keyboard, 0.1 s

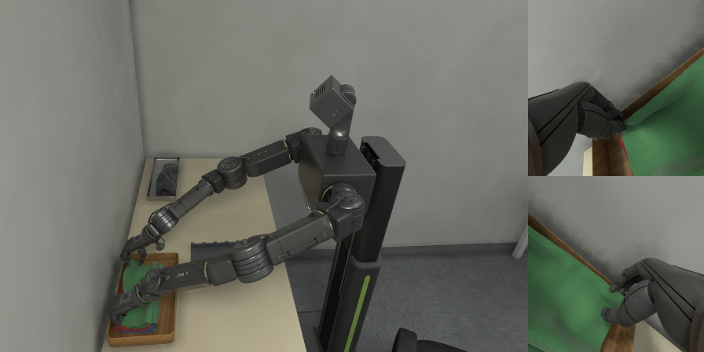R -374 1008 1015, -8 100 -3, -99 -8 -14, 24, tips 13 21 104, 17 58 105, 4 58 105, -11 58 102, -23 60 92. L -355 1011 797, -18 98 3, 98 17 14, 0, tips 13 -35 105, 18 -42 105, 3 -37 105, -11 -38 102, -23 -40 92. Base. Camera 1069, 4 52 85, 100 -7 0

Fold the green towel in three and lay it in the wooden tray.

-
